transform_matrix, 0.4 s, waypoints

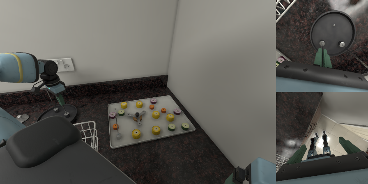R 275 -112 220, 4 0 -100, 0 -100 0, 110. L 273 706 122, 0 0 -100, 1 100 0, 5. Base. Head 35 34. Camera 77 50 554, 68 47 -56, 57 -82 0
right matrix: 0.999 0.000 0.043 0.275 0.000 -1.000 -0.002 -0.112 0.043 0.002 -0.999 0.220; gripper: 0.110
left matrix: -1.000 0.012 0.003 0.273 0.012 1.000 -0.002 0.706 -0.003 -0.002 -1.000 0.122; gripper: 0.005
base: 0.000 0.000 0.000
head: 0.609 0.595

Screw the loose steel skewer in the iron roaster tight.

right matrix: 0.999 0.000 0.043 0.275 0.000 -1.000 -0.002 -0.112 0.043 0.002 -0.999 0.219
left matrix: -1.000 0.009 0.005 0.273 0.009 1.000 -0.010 0.706 -0.005 -0.009 -1.000 0.122; gripper: 0.038
head: 0.608 0.595
